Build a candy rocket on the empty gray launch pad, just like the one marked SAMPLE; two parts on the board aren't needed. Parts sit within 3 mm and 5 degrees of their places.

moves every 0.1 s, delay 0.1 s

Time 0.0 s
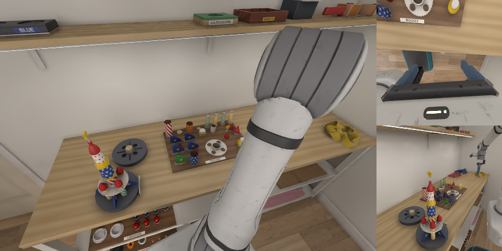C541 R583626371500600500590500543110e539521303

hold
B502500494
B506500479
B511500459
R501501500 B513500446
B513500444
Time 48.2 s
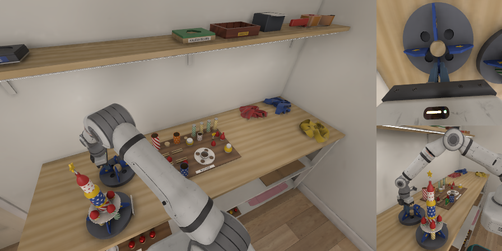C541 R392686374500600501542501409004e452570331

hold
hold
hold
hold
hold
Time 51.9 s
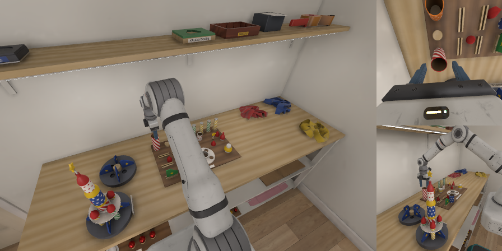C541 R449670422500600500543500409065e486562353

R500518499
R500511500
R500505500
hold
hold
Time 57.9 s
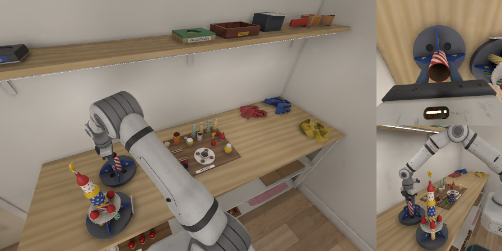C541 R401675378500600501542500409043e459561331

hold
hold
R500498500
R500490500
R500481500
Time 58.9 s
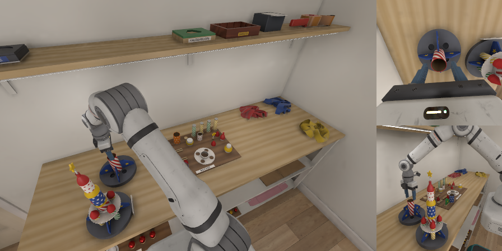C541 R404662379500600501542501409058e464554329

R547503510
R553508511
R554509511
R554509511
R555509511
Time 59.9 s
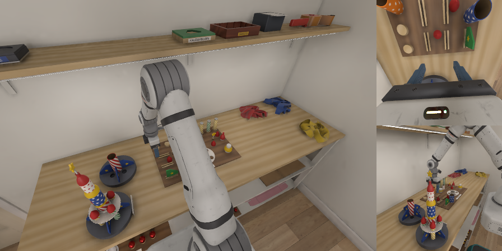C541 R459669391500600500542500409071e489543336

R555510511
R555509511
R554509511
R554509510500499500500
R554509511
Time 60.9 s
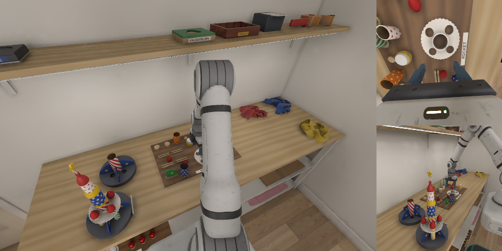C541 R516680404500600500543500410071e519546349

R524521505
R511519503
R504513501
R500506500
hold
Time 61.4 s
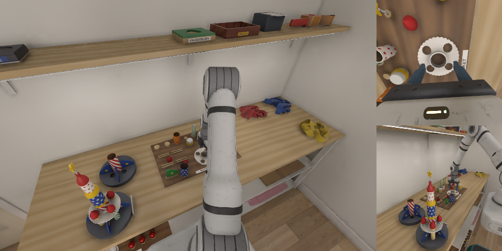C541 R525689407500600500543500410071e525553355

hold
hold
hold
R501506501
R501512502
R501516502
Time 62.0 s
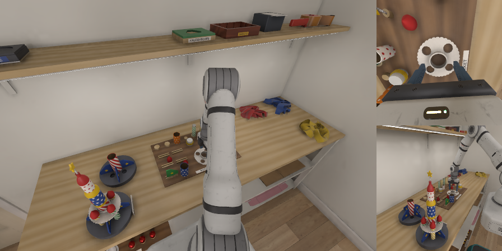C541 R526691407500600500543500410071e525554356

R501517501
R500513500
R500508500
R500503500
hold
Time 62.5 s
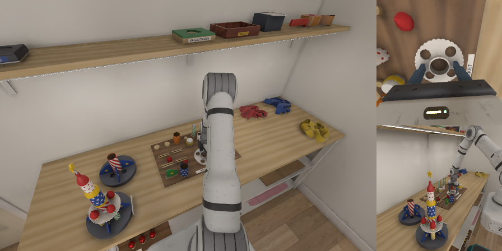C541 R526698407500600500543500410071e526559360

hold
R500500500500500500477
hold
hold
hold
hold
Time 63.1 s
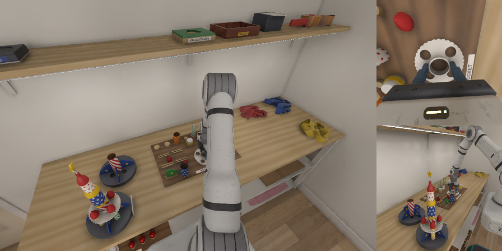C541 R526698408500600500543500410053e526559360

hold
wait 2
R499490499500500500504
R497480499
R489468497
R478463495
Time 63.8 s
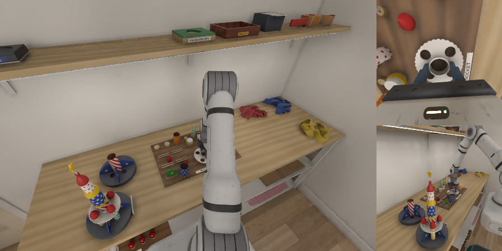C541 R525694407500600500543500410051e525556358

R466464493
R458470491
R453477490500501500500
R450481489
R449484489
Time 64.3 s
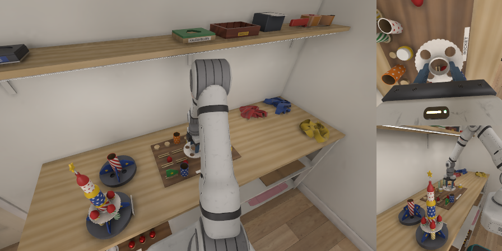C541 R507677403501600500542500409051e515544347

R449486489
R448488490
R448488489
R448488489500501501500
R448489489
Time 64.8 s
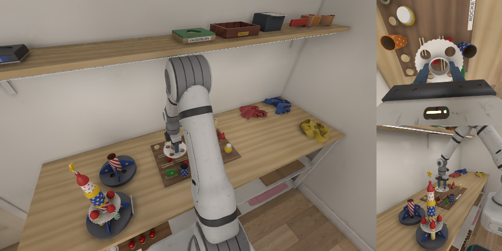C541 R479669396501600500542500409051e501541339

R448489489
R448489489
R448489489500501500500
R448489489
R448489489
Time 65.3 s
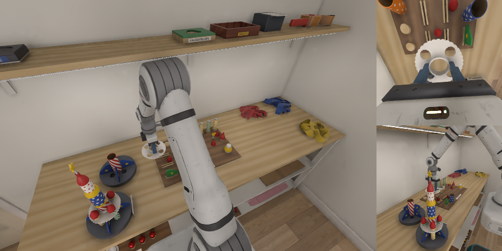C541 R451663390500600500540500408051e488541333

R448489489
R448489489
R448489489500501501500
R449489489
R451490490
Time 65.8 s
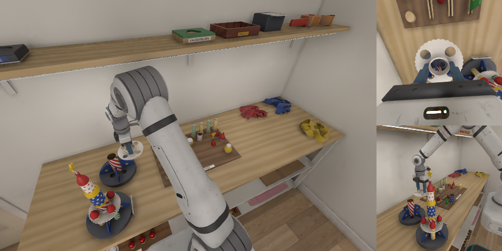C541 R423658383500600500540500408051e476545329

R456495491
R464500493
R476510495500501500500
R486518497
R494517499
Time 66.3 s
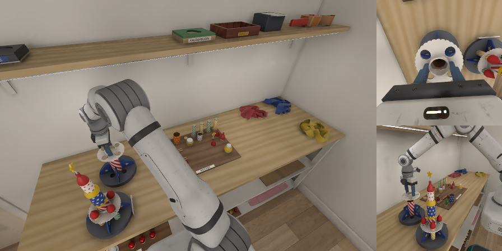C541 R403657378500600500539500408051e465552327

R499512499
R501506499
hold
hold
hold
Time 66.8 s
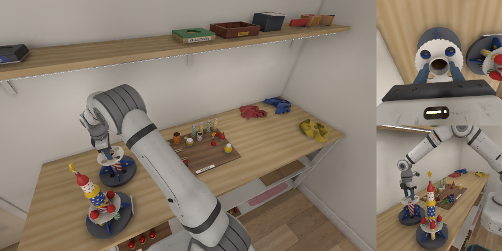C541 R401662378500600500538500408051e463555328

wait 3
R500500500500500501500
R500502500499500502500
R500503500
R500505500499499501500
R500507500
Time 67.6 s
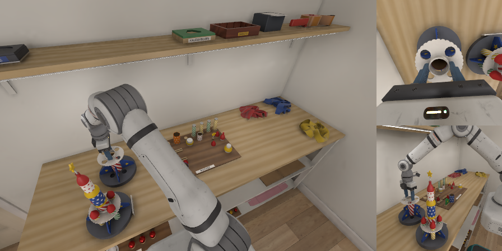C541 R401663378498600499538500408051e463555329

R500510500
R500515500
R500520500
R500522500
R500521500
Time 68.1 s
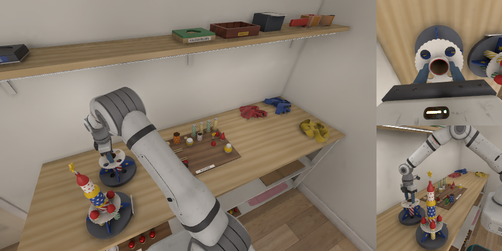C541 R401670378498600499539500408051e461558331

R500517500
R500512500
R500506500
hold
hold
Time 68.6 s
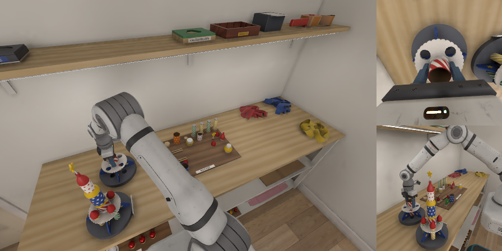C541 R401678378498600499539500408052e459562332

R500500500500500500514
hold
hold
hold
hold
hold
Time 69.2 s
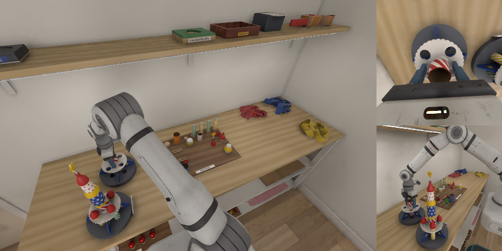C541 R401678378498600499539500408066e459563332

R501498500
R501491500
R500481500
R500469500
R501461500
R507462504500501500500
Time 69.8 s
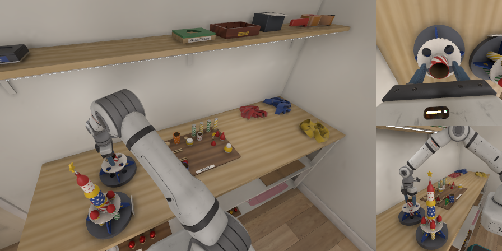C541 R401671378498600499539500408066e461559331

R515469509
R525481515
R534490520500501500478
R541496525
R544498528500501500500
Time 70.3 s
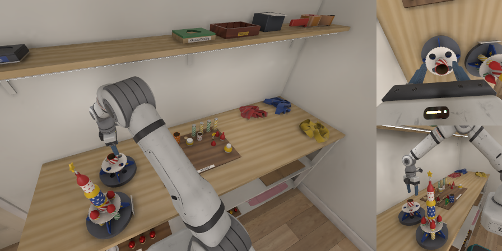C541 R411657384498600499538500407066e470550330

R546499528500502499500
R546499528
R546499528
R546499528500501500500
R546499528500502499500
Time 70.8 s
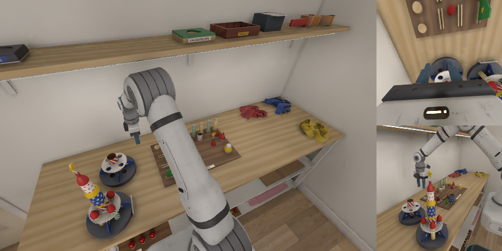C541 R435656400498600499536500407044e482548337

R546499528500502499500
R545500528
R545500528501501500500
R546499528501502499500
R546498528
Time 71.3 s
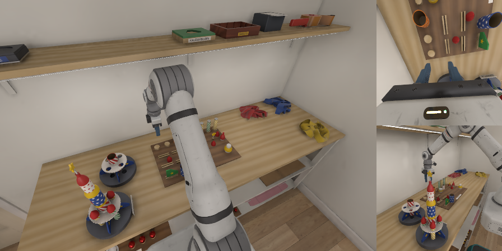C541 R459656416498600499533500406044e493548345

R546499529500501500500
R546500529500502500500
R546499528
R545498528501501499500
R545499528501501499500
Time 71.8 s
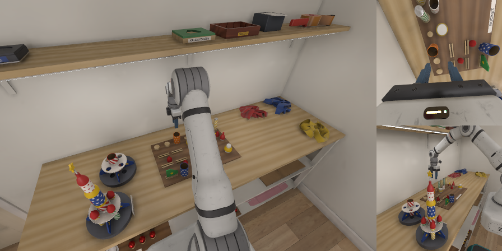C541 R483656432499600499531500405044e505553353

R546500528500502499500
R546500528
R545499528500501500500
R542500527501501500500
R539503524501502499500
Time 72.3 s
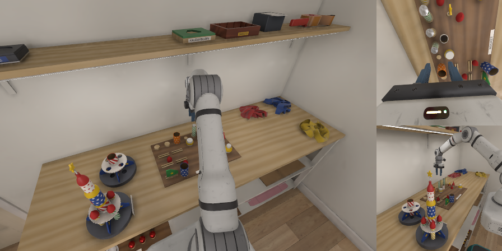C541 R507655447499600499528500404044e516562362

R531510519
R523518514
R513525508500500500500
R505527503
R501521501
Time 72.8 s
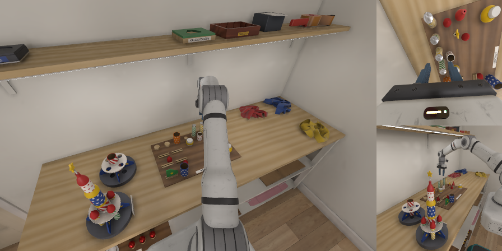C541 R522662457500600500527500404044e523574369

R500513500
R500506500
hold
hold
hold
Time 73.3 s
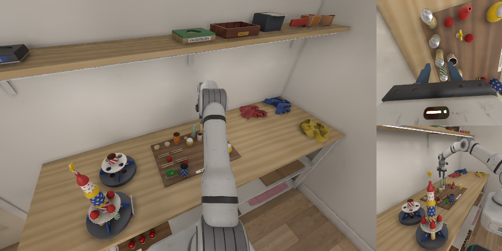C541 R522669457500600500527500404044e524577370

hold
R499507499
R499514499
R499519499
R499519499
R499516499
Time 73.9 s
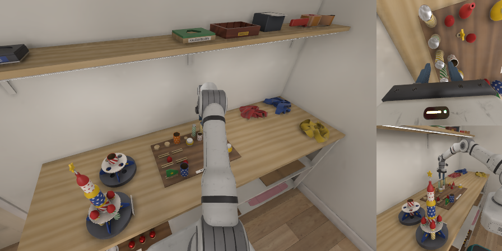C541 R522674457500600500527500404044e523579371

R500510500
hold
hold
R500500499500500500474
hold
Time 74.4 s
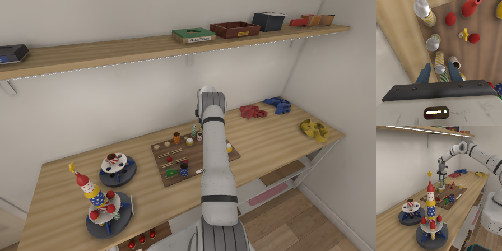C541 R522679457500600500527500404044e523582372

R500500500
hold
hold
hold
hold
hold
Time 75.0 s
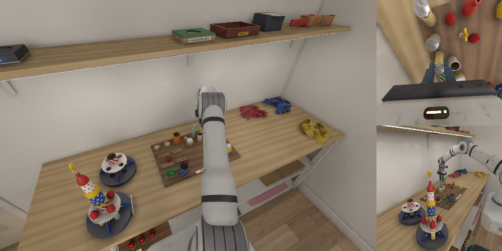C541 R522679457500600500527500404023e523582372

R500491500
R500482500
R500470500
R500462499
R500454499
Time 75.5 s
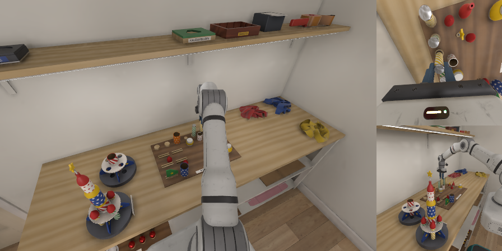C541 R522670457500600500527500404023e523578371

R498452498500501500500
R491458495500502500500
R482469491500503500500
R470481484500504500500
R460490478500505500500
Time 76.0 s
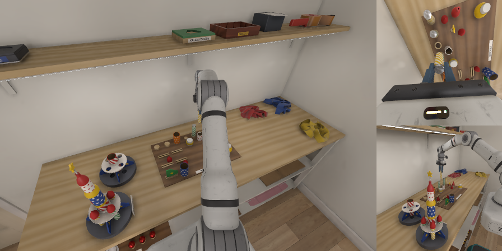C541 R516649454500600500523500403023e521567365

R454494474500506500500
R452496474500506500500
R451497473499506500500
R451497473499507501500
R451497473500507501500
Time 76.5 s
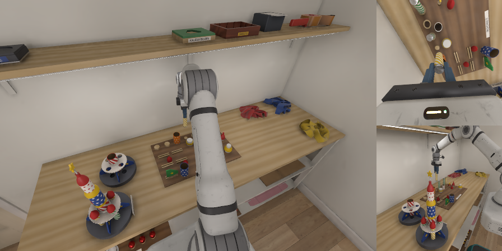C541 R492647440500600500513500401023e510555356

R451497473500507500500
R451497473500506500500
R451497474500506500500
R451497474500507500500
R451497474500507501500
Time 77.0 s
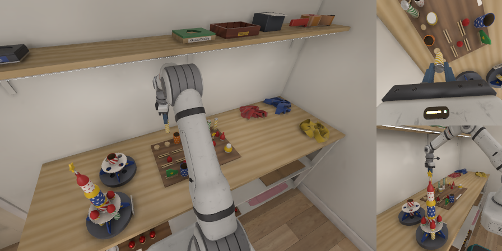C541 R466646425500600500500500400021e498549347

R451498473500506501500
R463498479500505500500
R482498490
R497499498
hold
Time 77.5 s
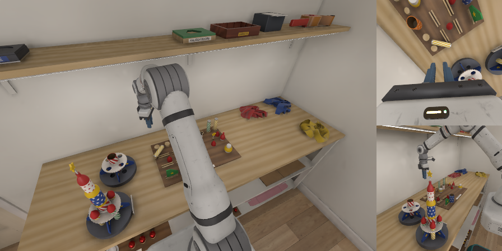C541 R448645415500600501491501400018e489547341

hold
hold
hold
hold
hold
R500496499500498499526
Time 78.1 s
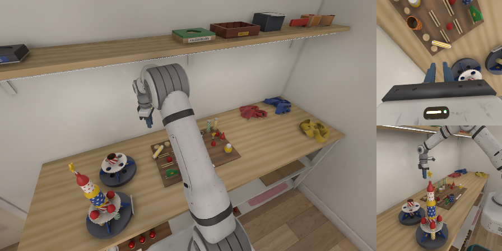C541 R448645415500600500492500400018e490547341

R501493499500496497500
R501498499500494496500
R502506498500491494500
R503514497500488492500
R503517497500485491500
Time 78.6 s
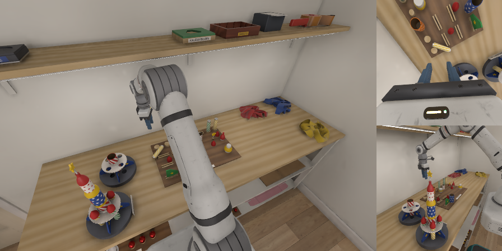C541 R449645414508600501503501400042e488547341

R504518498501485490500
R503517498501485490500
R503517498502485491500
R503517498503485491500
R503516498503485491500
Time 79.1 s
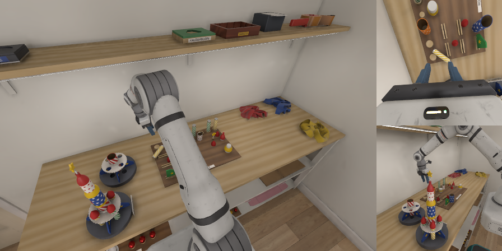C541 R451655413524597508531500405044e483551342

R503516499503485491500
R503517499504485492500
R503517499505485492500
R502516499505486492500
R501515499505486492500
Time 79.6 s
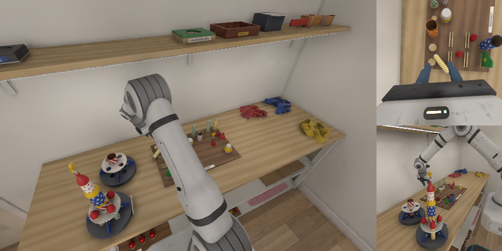C541 R452664413534591523556500417044e478553341

R502516500506486493500
R502516500506486493500
R501516500506486493500
R501515500506486494500
R501515500507486495500
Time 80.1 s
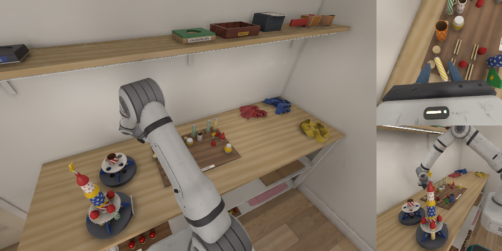C541 R453672413537583542575500434044e473556339

R501515499507487495500
R500516499507487495500
R500515500506488496500
R500513500505490497500
R499511500505492498500
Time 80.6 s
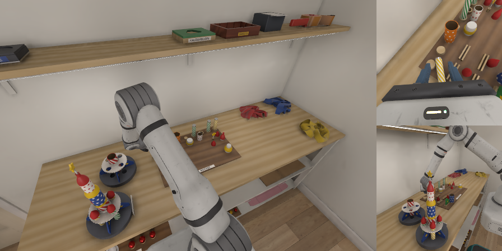C541 R453681412531574560589500454044e469559340

R499510500503495499500
R500508500501498499500
R501504500
hold
hold
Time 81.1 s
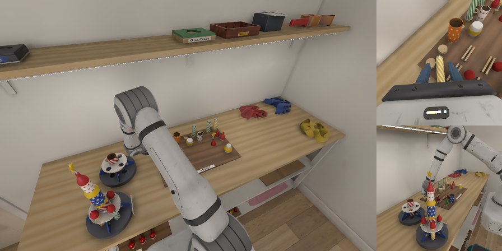C541 R453685412529571564591500459044e468562341

R500500500
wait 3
R500506499
R500512498
R499516499
R500517500
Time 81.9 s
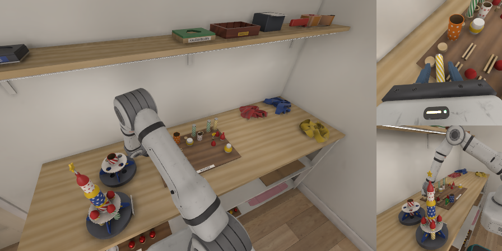C541 R453688412529571564591499459044e467564342

R500519499
R500517500
R500513500
R500508500
R500504499
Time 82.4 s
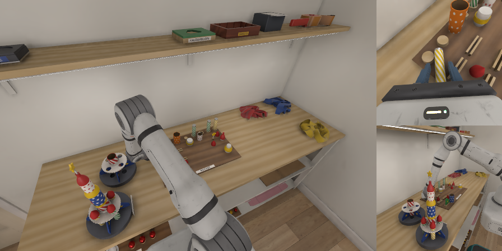C541 R453697412529571564591499459044e464571344

hold
R500500499500500501474
hold
hold
hold
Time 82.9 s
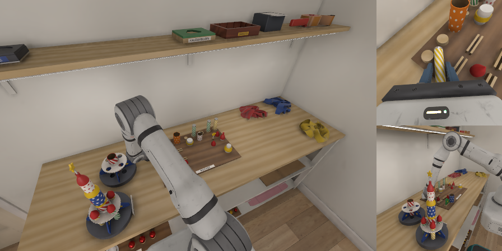C541 R453697412529571565591500459028e464572345

hold
hold
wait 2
R500493500
R500485500
R501479500
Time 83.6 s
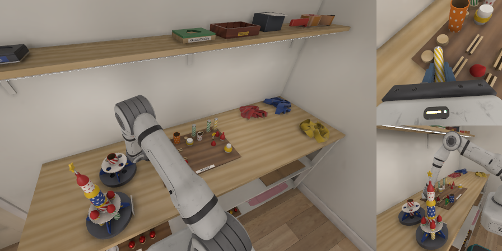C541 R453696412529571564591500459023e464571344

R500476500
R499470500498500501500
R498464500495501502500
R497466500491502504500
R494474500487502506500
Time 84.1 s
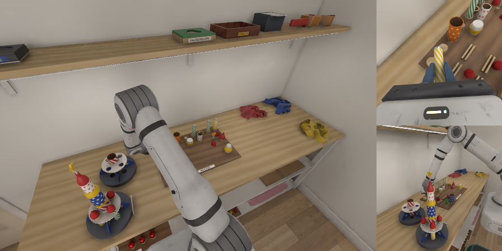C541 R452682412528573562591500459023e469559340

R492481501484502507500
R491484501483502508500
R490486500484502509500
R490488500484502509500
R490490500483502509500
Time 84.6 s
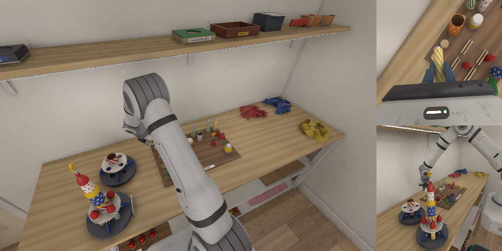C541 R448671412519590538590500455023e477552339

R491491500483503509500
R491491499484503509500
R490492499484502510500
R490493500484502510500
R490494500484502510500
